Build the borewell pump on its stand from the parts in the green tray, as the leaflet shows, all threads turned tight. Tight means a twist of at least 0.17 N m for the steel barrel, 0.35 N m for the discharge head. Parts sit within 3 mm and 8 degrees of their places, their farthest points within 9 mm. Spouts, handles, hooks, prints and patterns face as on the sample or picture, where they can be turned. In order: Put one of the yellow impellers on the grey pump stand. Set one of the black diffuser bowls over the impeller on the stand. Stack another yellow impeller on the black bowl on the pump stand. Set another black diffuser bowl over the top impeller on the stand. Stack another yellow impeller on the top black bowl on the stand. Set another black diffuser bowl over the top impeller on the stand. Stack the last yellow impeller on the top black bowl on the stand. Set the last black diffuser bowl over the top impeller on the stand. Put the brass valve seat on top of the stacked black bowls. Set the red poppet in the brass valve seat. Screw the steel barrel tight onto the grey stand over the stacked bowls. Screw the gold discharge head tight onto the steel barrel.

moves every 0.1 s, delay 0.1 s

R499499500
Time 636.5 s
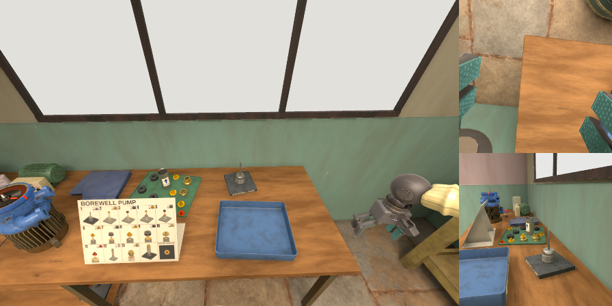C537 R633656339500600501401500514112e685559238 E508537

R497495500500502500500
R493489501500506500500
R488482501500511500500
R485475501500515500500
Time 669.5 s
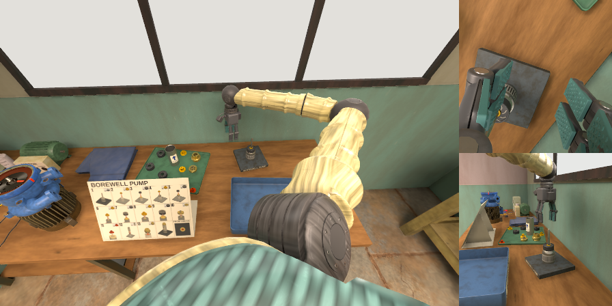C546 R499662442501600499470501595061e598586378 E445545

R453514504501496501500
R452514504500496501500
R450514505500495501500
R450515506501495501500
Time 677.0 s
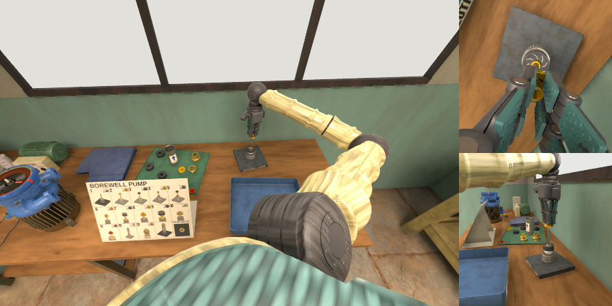C547 R530656436500600500470500595011e617610353 E445545

hold
hold
R500501499
hold
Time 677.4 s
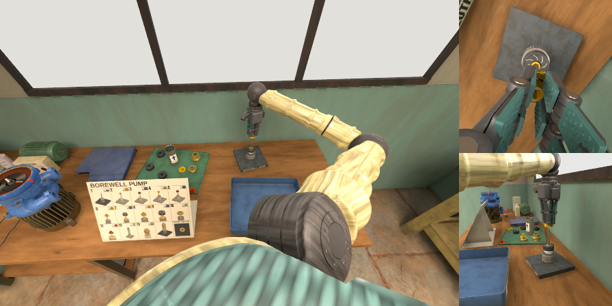C546 R530656437500600500470500595011e618610354 E445545

hold
R499501500
R499502500
hold
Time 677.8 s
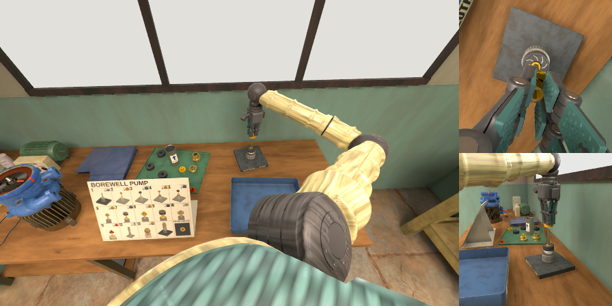C546 R531656438500600500470500595011e618610355 E445545

hold
R500504500500502500500
R501508500500504500500
R501510500
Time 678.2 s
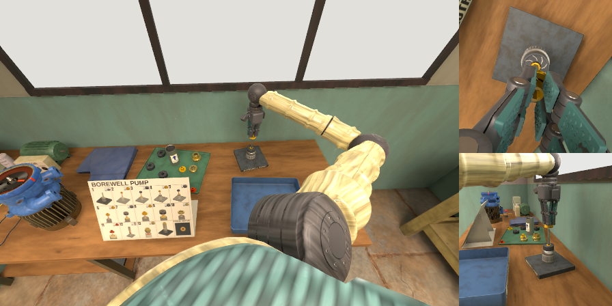C546 R532658439500600500472500596011e619610356 E445545

R500512500
R500516500
R500521499
R499528499
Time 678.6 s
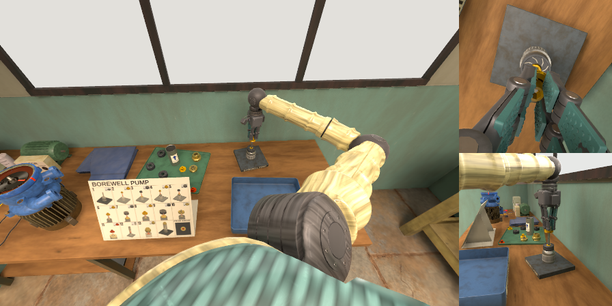C546 R532664440500600500473500596011e619611356 E445545

R499530499
R500525499
R500517499e498505500
R500511499
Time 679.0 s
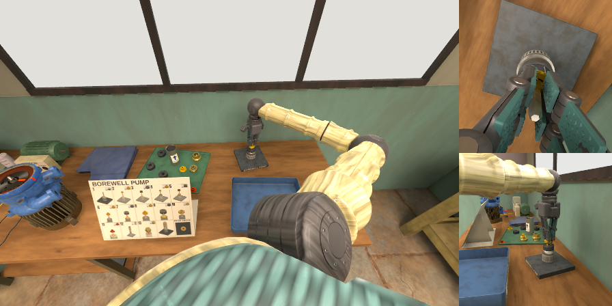C546 R532675440500600500473500596011e620611356 E445545

R499508499
R499504499
hold
hold
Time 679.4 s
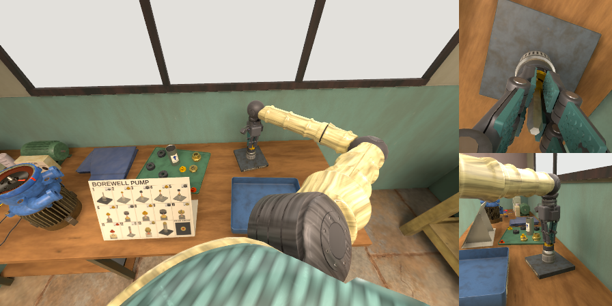C546 R532678440500600500473500596011e619612356 E445545

R500501499500500500516
hold
hold
hold
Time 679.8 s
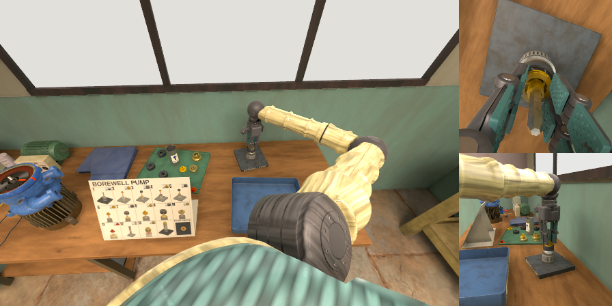C546 R533678440500600500473500596027e619612356 E445545

R499494499
R499483499
R499469499
R499456499
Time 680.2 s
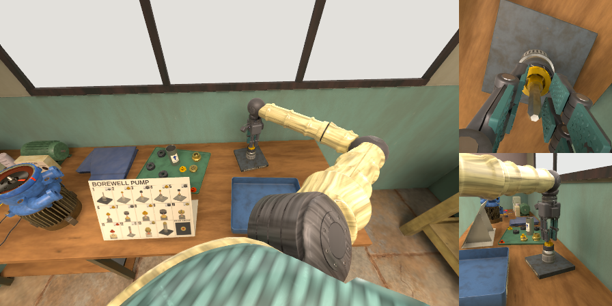C546 R532673440500600500473500596027e619612356 E445545

R492454495500500500537
R480461489
R469476483
R458496477e488491516
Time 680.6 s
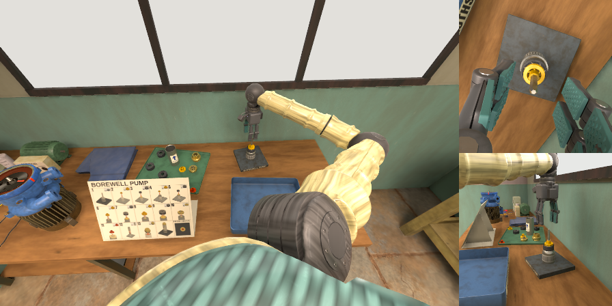C546 R526655436499600501473499596065e618609356 E445545

R453509474e485489519
R452511474e483485521
R453511474
R453512474
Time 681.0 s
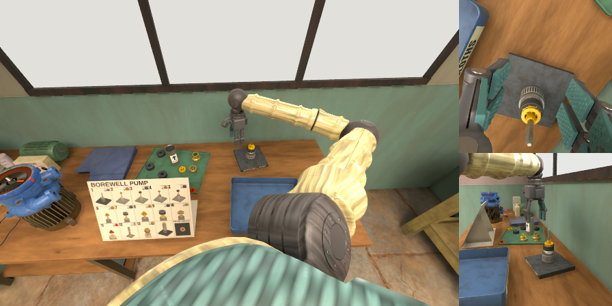C546 R506658425500600501473499596064e611603365 E445545

R453513475
R453513476
R454512476
R454512476
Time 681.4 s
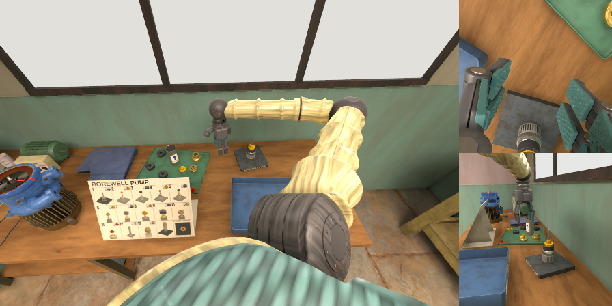C546 R486663415501600501473499596064e600588378 E445545

R454513477
R454513478
R454513478499501501500
R455514479
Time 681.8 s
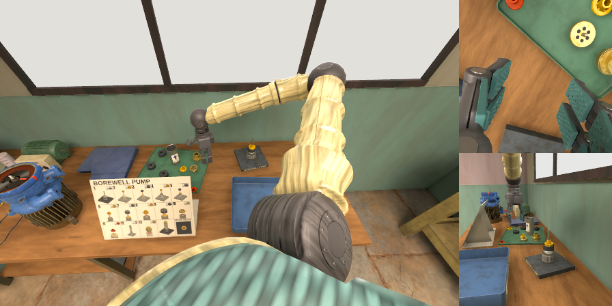C546 R467668406501600501473499596064e579565393 E445545

R455514482
R454514486
R451515492e437491510
R449515497e438496507
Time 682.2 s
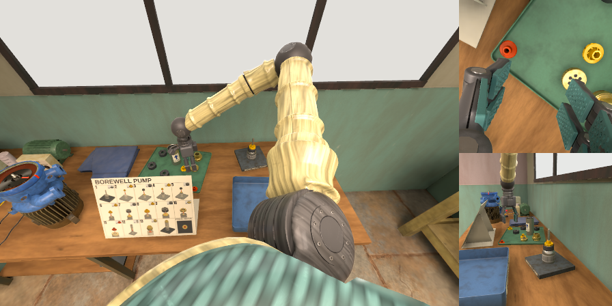C546 R447674399501600500473500596064e552552402 E445545

R447514503e438499504
R448513510e444505502
R451513516e449509500
R452514521e450511498
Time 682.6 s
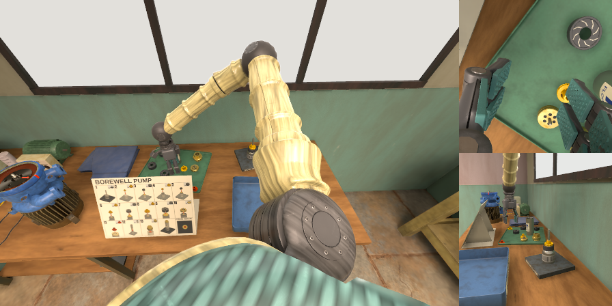C545 R425680402501600500473501596064e525552404 E445545

R457517522e455514497
R464521518e462518497
R476524512e472520498
R489524507501500501500e483517499
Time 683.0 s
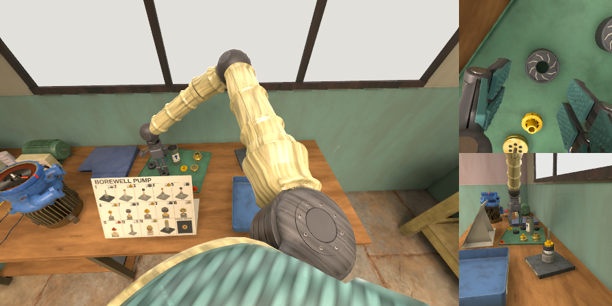C546 R407688409501600499473501596064e505557402 E445545

R497518504e493512500
R499508501
hold
hold
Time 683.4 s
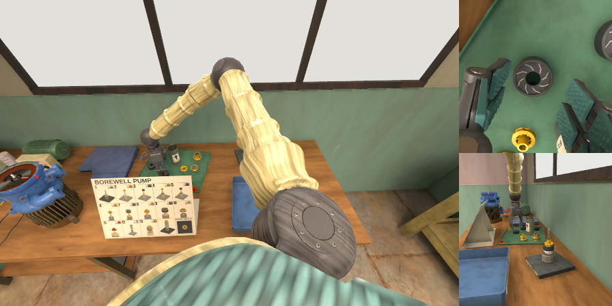C546 R405695410500600500473500596064e500563402 E445545

hold
hold
hold
R501498500
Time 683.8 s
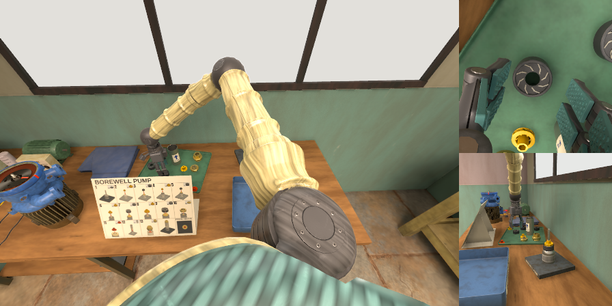C546 R405695410500600500473500596064e500563402 E445545

hold
hold
hold
R499511497500500500497
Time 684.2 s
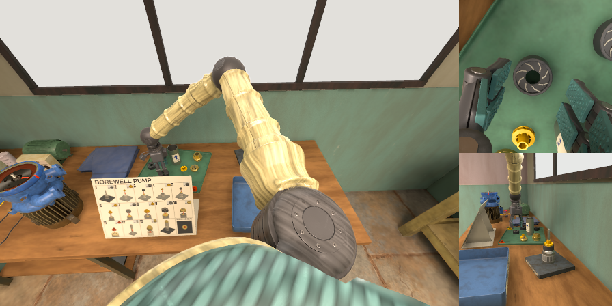C546 R406695411500600500473500596064e500563402 E445545

R498520494
R498519496
R499512499
R501506499
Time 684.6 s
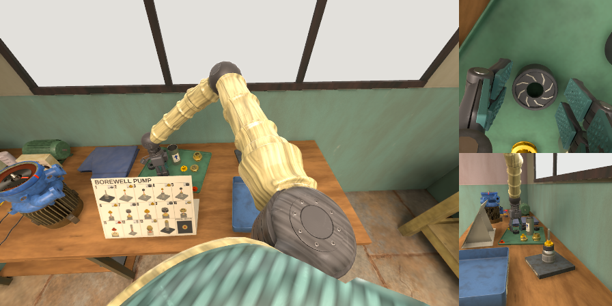C546 R405702409500600500473500596061e497566401 E445545

hold
hold
R500499500501500499483
hold
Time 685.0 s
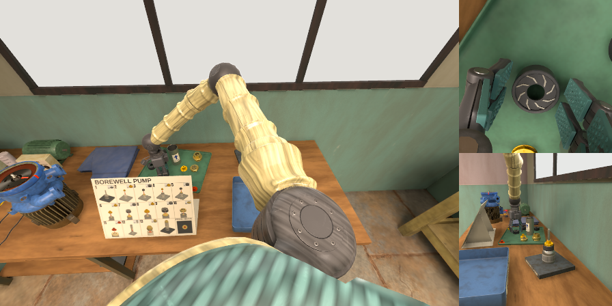C546 R405703409500600500473500596061e497567402 E445545

R499499499500500500500
R500500499
hold
hold
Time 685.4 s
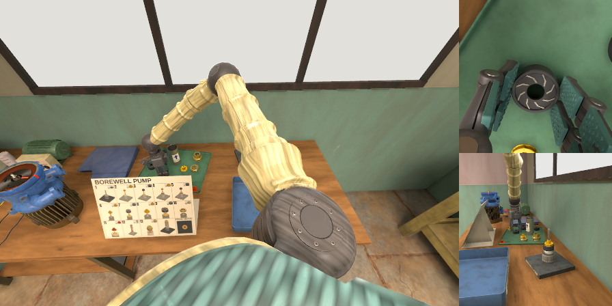C546 R405703409500600500473500596048e496567401 E445545

hold
R500489500
R500476500
R503462499
R510456499
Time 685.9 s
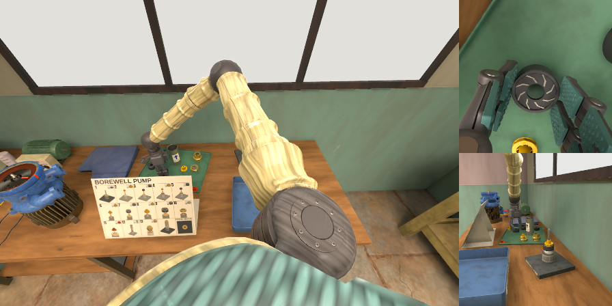C546 R405698409500600500473500596048e499564401 E445545

R524460499
R538470500
R546477501499501500500
R549481502
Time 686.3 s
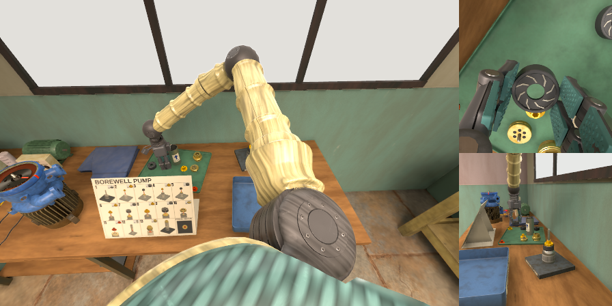C546 R415681410500600501473499596048e514554403 E445545

R549482503500501499500
R549483506500502499500
R549484508
R549486511499502499500
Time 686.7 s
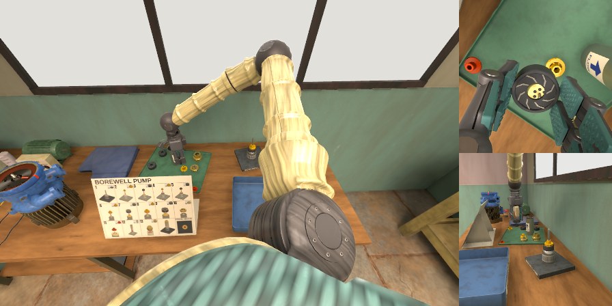C546 R437673412499600501475499597048e539551403 E445545

R549487513499503499500
R548488514500502499500
R548488515500502499500
R548488515500502499500
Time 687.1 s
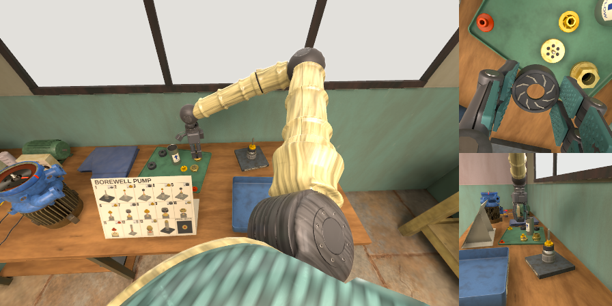C546 R459667417499600500478500598048e566557399 E445545

R548488515500502499500
R548488516500502499500
R548489516500502499500
R548489516501502499500e543553471
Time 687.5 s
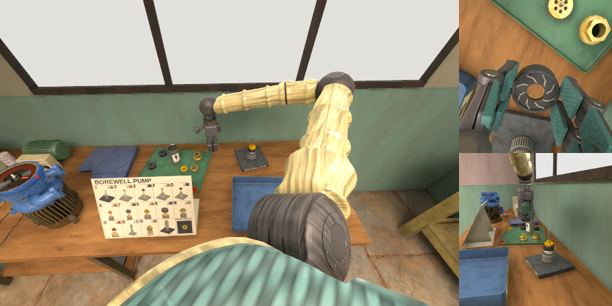C546 R480661425499600500481500598048e591573390 E445545

R548488516501503499500e535548471
R549488516
R548487515500502499500
R547487515500503499500
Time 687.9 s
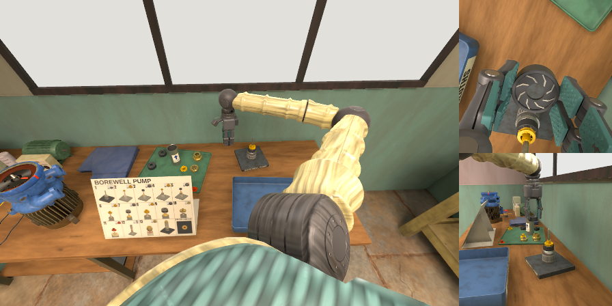C546 R501657431499600500485500599048e608596376 E445545

R548487515
R547487514500502498500
R544490513501502498500
R539496511501502499500
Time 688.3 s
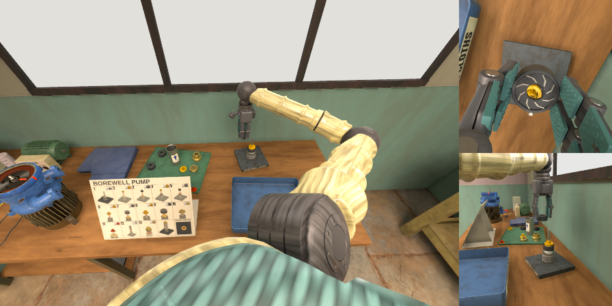C546 R521652437499600499488500599048e615608363 E445545

R525506506
R511514501
R502512499
R499507497
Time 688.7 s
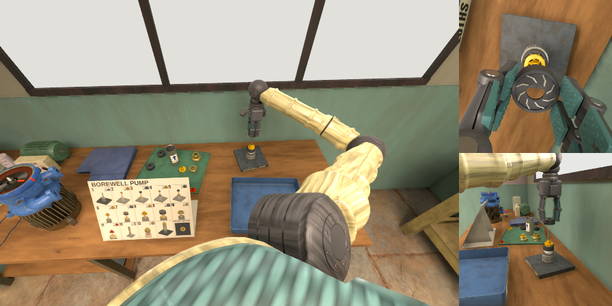C546 R532654439499600500490500600048e618612355 E445545

R499503496
R498501496
R498500497
R498500498
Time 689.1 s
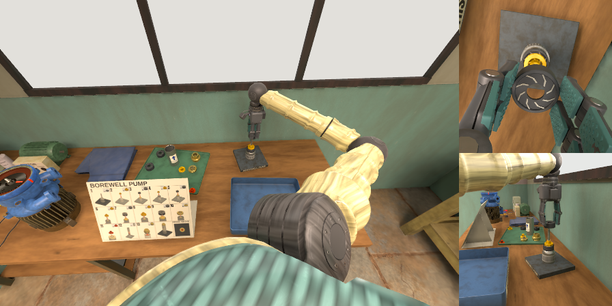C546 R531657437500600500490500600048e617613353 E445545

hold
hold
hold
hold
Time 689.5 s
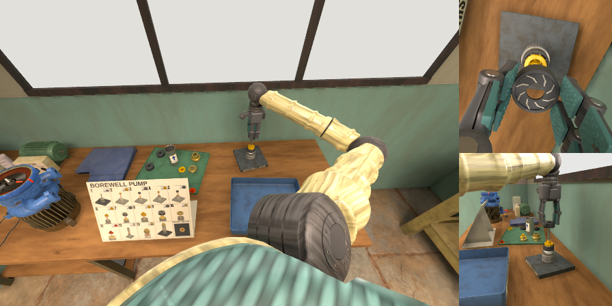C546 R531657437500600500490500600048e617613353 E445545

R499501499
R498501499
hold
hold
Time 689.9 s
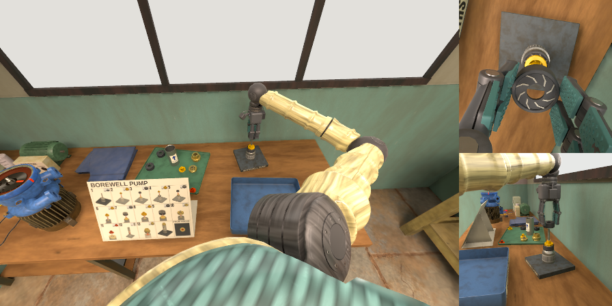C546 R531657438500600500490500600048e618612354 E445545

hold
R500505499
R500509499
R500511500
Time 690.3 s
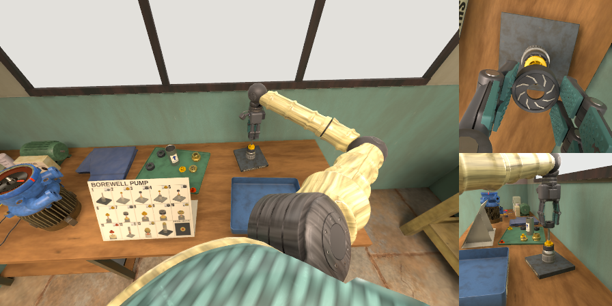C546 R532658438500600500490500600048e618612355 E445545

R500511500
R500517499
R500524499e498505500
R500528500e498506500
